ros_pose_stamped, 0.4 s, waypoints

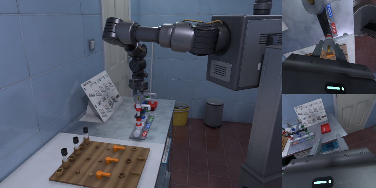R 605 -215 294, 66 67 -35, 71 -70 0, 48. L 482 361 222, 0 0 -100, -91 -41 0, 39. Camera -646 788 682, 88 -35 -33, -37 -93 -1
right_pose: {position: {x: 0.6045, y: -0.2150, z: 0.2941}, orientation: {x: -0.756, y: -0.317, z: -0.528, w: 0.219}}
right_gripper: {position: 0.0478}
left_pose: {position: {x: 0.4824, y: 0.3607, z: 0.2225}, orientation: {x: 0.839, y: -0.544, z: 0.000, w: 0.002}}
left_gripper: {position: 0.0388}

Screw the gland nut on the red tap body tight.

right_pose: {position: {x: 0.6046, y: -0.2147, z: 0.2939}, orientation: {x: -0.756, y: -0.317, z: -0.528, w: 0.220}}
left_pose: {position: {x: 0.4821, y: 0.3608, z: 0.2222}, orientation: {x: 0.695, y: -0.719, z: 0.002, w: 0.001}}
left_gripper: {position: 0.0292}
